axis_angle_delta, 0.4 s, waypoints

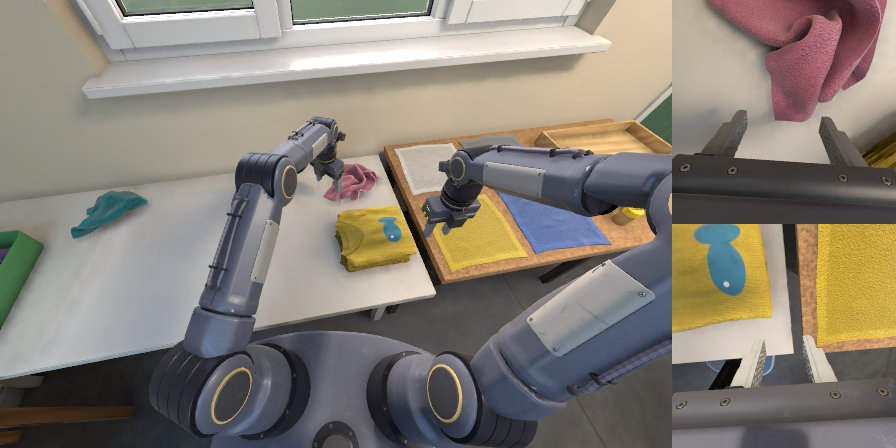R 425 -240 170, -1 0 -100, 22 -98 0, 39. L 680 61 66, 6 -4 -100, -60 -80 0, 78. Base. Head 3 55. Camera 46 3 728, 57 3 -82, 5 -100 0

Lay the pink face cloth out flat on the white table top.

left position: -0.2 -0.1 -0.6; rotation: 0.00 0.02 -1.00 18.8; gripper: 7.8
base: 0.0 0.0 0.0
